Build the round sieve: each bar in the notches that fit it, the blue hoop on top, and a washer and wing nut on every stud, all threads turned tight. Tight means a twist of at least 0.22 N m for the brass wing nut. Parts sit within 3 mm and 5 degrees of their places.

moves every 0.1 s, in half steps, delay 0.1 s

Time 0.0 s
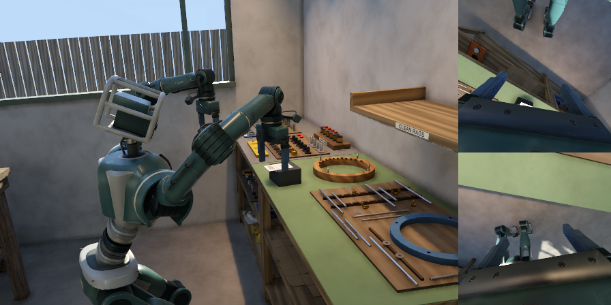C516 R528599529501600500549500413110e486563469 L473588606500600500450500586110e410549641

hold
R500494500 L500494500
R500480500e500482500 L500480500e500482500
R500464500e500464500 L500464500e500464500
R500450500e500452502 L500450500e500452500
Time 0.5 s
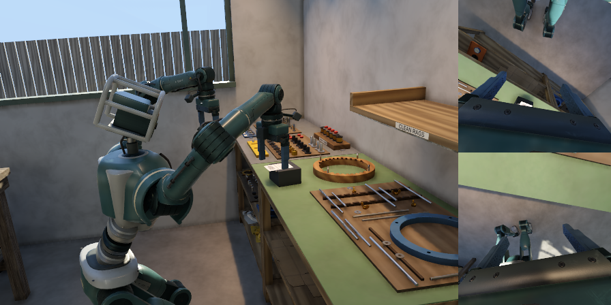C516 R528596529501600500549500413110e486562469 L473585606500600500450500586110e410549641

R500448500e498452502 L500448500e500454498
R500452500e500454502 L500452500e500456498
R500462500e500458498 L500462500e500458502
R500478500e502468496 L500478500e500464504
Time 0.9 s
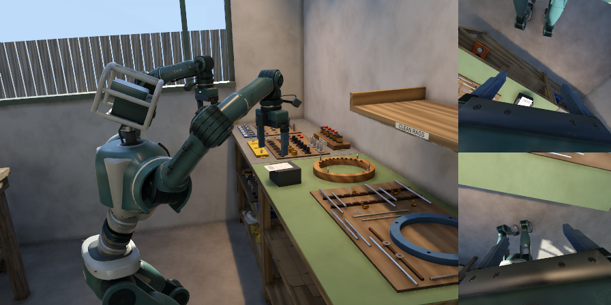C516 R528586529501600500549500413110e486552470 L473575606500600500450500586110e410539641

R500492500 L500492500
hold
hold
hold
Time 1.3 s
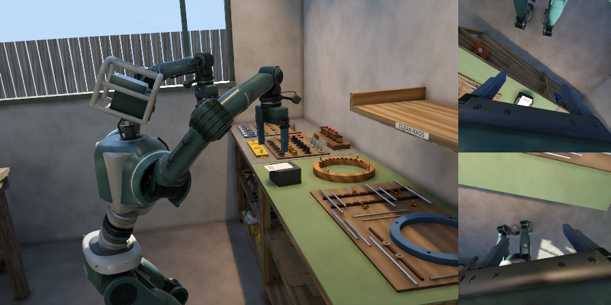C516 R528584529501600500549500413110e486548469 L473573606500600500450500586110e410534642

hold
B500500498
B502501494
B504501486
B507502478
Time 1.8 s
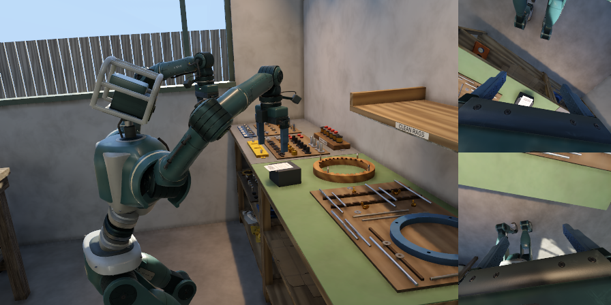C516 R528584528501600500548500413110e486548469 L474573606500600500451500587110e411534642

B509503471
B512504464
B514504456
B516504450
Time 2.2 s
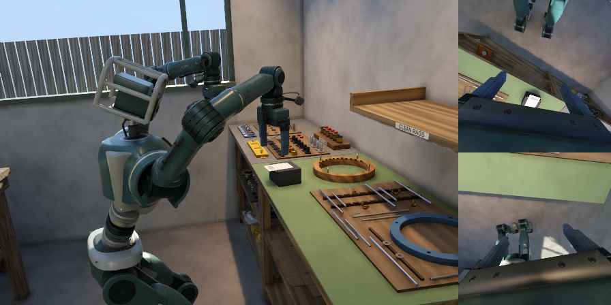C516 R528584520501600500540500409110e481548466 L482573602500600500459500591110e420534644

B517504444
B519505438
B521506432
B522506429
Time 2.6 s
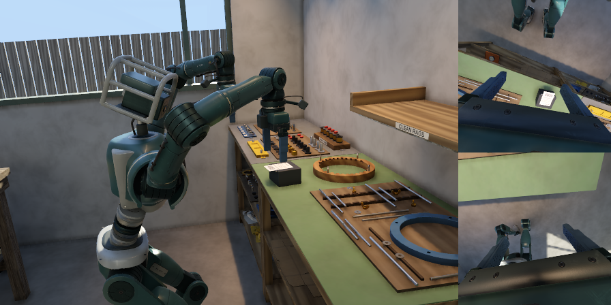C516 R527584505501600500525500403110e472548459 L495573594500600500475500597110e440534645

B524506424
B525506420
B526506417
B526506415
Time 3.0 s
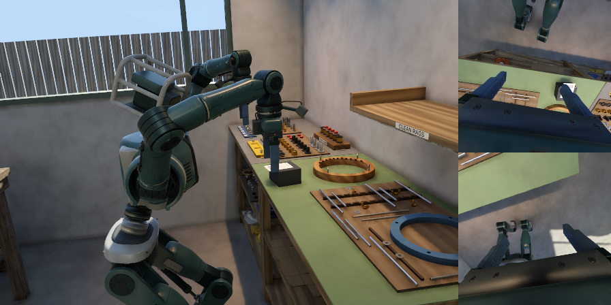C516 R521584486501600500502500400110e458548454 L510573580500600500497500600110e467534642

B527507413
B527507413
B528507412
B528507412
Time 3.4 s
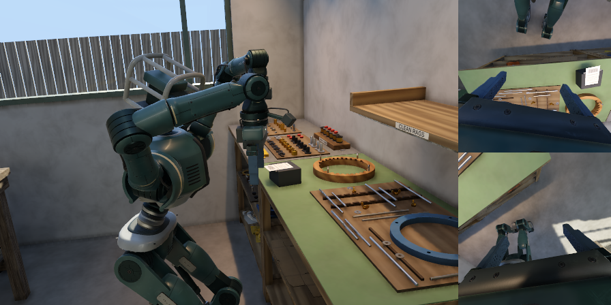C516 R510584467501600500477500403110e441548451 L522573560500600500522500598110e496534631

B527507413
B527506414
B526506417
B525506420
